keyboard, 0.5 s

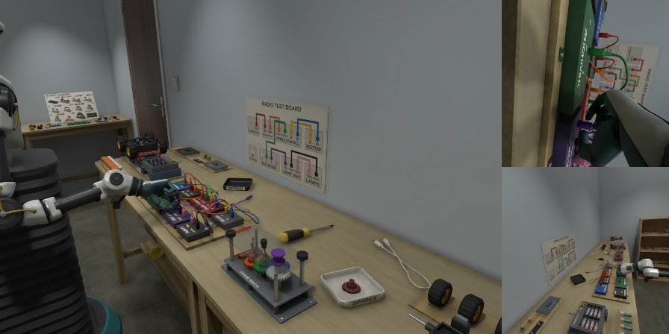R -272 487 1075, 78 56 -29, 39 -7 92, 9, tips 17 30 107, 18 64 107, 7 43 70, -10 41 62, -22 40 55. Base. Camera 533, -1 31 95, 100 3 0

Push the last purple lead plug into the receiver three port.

> a13 r68 w17 e1 x1 middle 0 0 2 ring 0 0 2 little 0 0 3
